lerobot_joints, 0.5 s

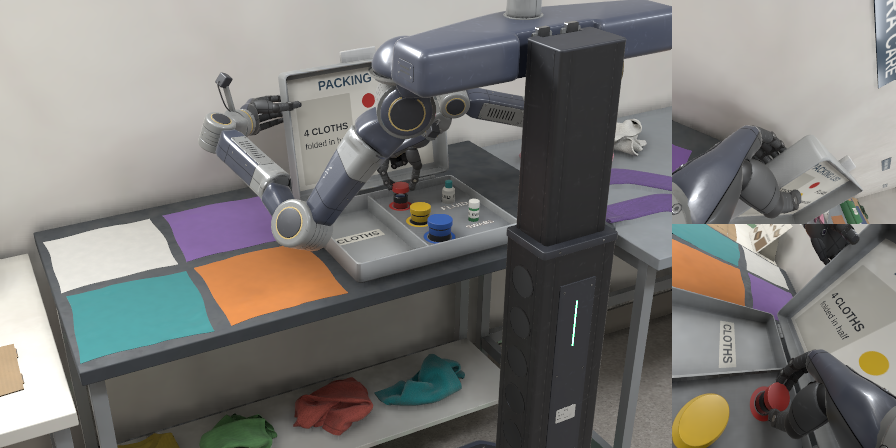R joints 29 48 -86 108 36 -70 22, 402 43 87, 0 1 -100, 64 77 1, 32, tips 15 21 124, 24 68 125, 7 67 125, -10 43 56, -22 42 51. L joints 65 43 -46 79 109 -74 29, 535 252 281, -2 -100 0, -99 2 17, 50, tips 15 -14 124, 21 -80 125, 4 -79 126, -13 -80 121, -27 -82 109. Torso joints 635. Base. Camera -1223 949 924, 81 -37 -45, -43 -90 -3
{"right_j1.pos": 28.5, "right_j2.pos": 47.8, "right_j3.pos": -85.5, "right_j4.pos": 107.9, "right_j5.pos": 36.2, "right_j6.pos": -70.2, "right_j7.pos": 22.5, "right_grip.pos": 33, "right_thumb_x.pos": 15.1, "right_thumb_y.pos": 20.7, "right_thumb_z.pos": 124.4, "right_index_x.pos": 23.7, "right_index_y.pos": 68.3, "right_index_z.pos": 125.2, "right_middle_x.pos": 6.8, "right_middle_y.pos": 66.8, "right_middle_z.pos": 124.9, "right_ring_x.pos": -10.1, "right_ring_y.pos": 42.8, "right_ring_z.pos": 56.2, "right_little_x.pos": -22.0, "right_little_y.pos": 41.6, "right_little_z.pos": 50.7, "left_j1.pos": 64.6, "left_j2.pos": 43.0, "left_j3.pos": -46.5, "left_j4.pos": 78.6, "left_j5.pos": 109.2, "left_j6.pos": -73.5, "left_j7.pos": 28.9, "left_grip.pos": 52, "left_thumb_x.pos": 14.6, "left_thumb_y.pos": -14.2, "left_thumb_z.pos": 124.3, "left_index_x.pos": 20.9, "left_index_y.pos": -79.5, "left_index_z.pos": 125.2, "left_middle_x.pos": 3.5, "left_middle_y.pos": -79.2, "left_middle_z.pos": 125.9, "left_ring_x.pos": -12.8, "left_ring_y.pos": -80.1, "left_ring_z.pos": 121.4, "left_little_x.pos": -27.5, "left_little_y.pos": -82.0, "left_little_z.pos": 109.4, "t1.pos": 635.5, "forward.pos": 0.0, "left.pos": 0.0, "turn_left.pos": 0.0}

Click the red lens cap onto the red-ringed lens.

{"right_j1.pos": 29.5, "right_j2.pos": 47.6, "right_j3.pos": -87.1, "right_j4.pos": 107.1, "right_j5.pos": 35.8, "right_j6.pos": -68.5, "right_j7.pos": 22.3, "right_grip.pos": 18, "right_thumb_x.pos": 16.3, "right_thumb_y.pos": 37.6, "right_thumb_z.pos": 120.4, "right_index_x.pos": 22.1, "right_index_y.pos": 58.1, "right_index_z.pos": 123.0, "right_middle_x.pos": 6.6, "right_middle_y.pos": 61.3, "right_middle_z.pos": 122.9, "right_ring_x.pos": -10.4, "right_ring_y.pos": 42.8, "right_ring_z.pos": 56.1, "right_little_x.pos": -21.4, "right_little_y.pos": 40.9, "right_little_z.pos": 51.1, "left_j1.pos": 64.6, "left_j2.pos": 43.1, "left_j3.pos": -46.5, "left_j4.pos": 78.6, "left_j5.pos": 109.2, "left_j6.pos": -73.5, "left_j7.pos": 29.0, "left_grip.pos": 52, "left_thumb_x.pos": 14.7, "left_thumb_y.pos": -14.1, "left_thumb_z.pos": 124.3, "left_index_x.pos": 20.8, "left_index_y.pos": -79.4, "left_index_z.pos": 125.2, "left_middle_x.pos": 3.5, "left_middle_y.pos": -79.0, "left_middle_z.pos": 125.8, "left_ring_x.pos": -12.7, "left_ring_y.pos": -80.4, "left_ring_z.pos": 121.4, "left_little_x.pos": -27.4, "left_little_y.pos": -82.3, "left_little_z.pos": 109.4, "t1.pos": 634.5, "forward.pos": 0.1, "left.pos": 0.0, "turn_left.pos": 0.0}
